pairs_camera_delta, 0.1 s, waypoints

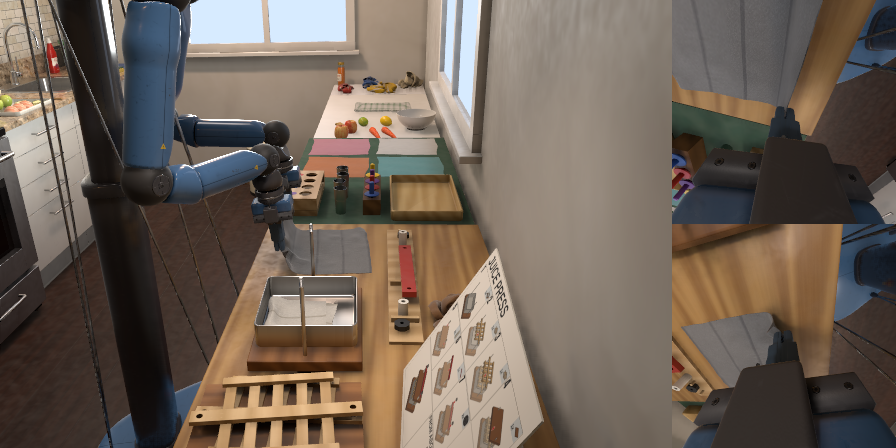R -141 51 1496, 13 91 40, -99 11 8, 2. L -134 -39 1706, 13 91 39, -99 10 8, 2. Base. Camera 709, -3 -92 -40

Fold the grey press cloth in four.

R: position x=+2 y=-3 z=-1 grip=-1 | L: position x=+1 y=-2 z=-1 grip=-2 | base forward=+0 left=+0 turn_left=+0.0
